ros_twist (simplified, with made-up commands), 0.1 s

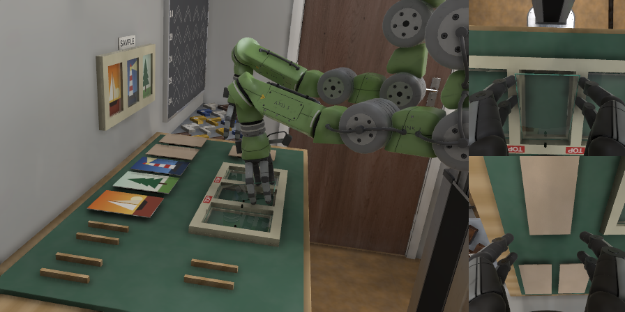R 522 -370 96, 7 0 -100, 0 100 0, 106, tips 18 -61 147, 18 61 147, -18 61 147, -18 -61 147. L 395 -33 50, -24 0 -97, 1 100 0, 97, tips 18 57 147, 18 -56 147, -18 -56 147, -18 56 146. Base. Camera 352 924 489, 12 -93 -35, -99 -15 7

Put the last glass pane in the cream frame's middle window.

right_twist: {linear: {x: 0.000, y: 0.000, z: 0.000}, angular: {x: 0.00, y: 0.00, z: 0.00}}
right_gripper: {position: 0.106}
right_thumb: {thumb_x: 0.000, thumb_y: 0.000, thumb_z: 0.000}
right_index: {index_x: 0.000, index_y: 0.000, index_z: 0.000}
right_middle: {middle_x: 0.000, middle_y: 0.000, middle_z: 0.000}
right_ring: {ring_x: 0.000, ring_y: 0.000, ring_z: 0.000}
left_twist: {linear: {x: 0.000, y: 0.000, z: 0.000}, angular: {x: 0.00, y: 0.00, z: 0.00}}
left_gripper: {position: 0.100}
left_thumb: {thumb_x: 0.000, thumb_y: 0.000, thumb_z: 0.000}
left_index: {index_x: 0.000, index_y: 0.000, index_z: 0.000}
left_middle: {middle_x: 0.000, middle_y: 0.000, middle_z: 0.000}
left_ring: {ring_x: 0.000, ring_y: 0.011, ring_z: -0.001}
cmd_vel: {linear: {x: 0.000, y: 0.000}, angular: {z: 0.00}}
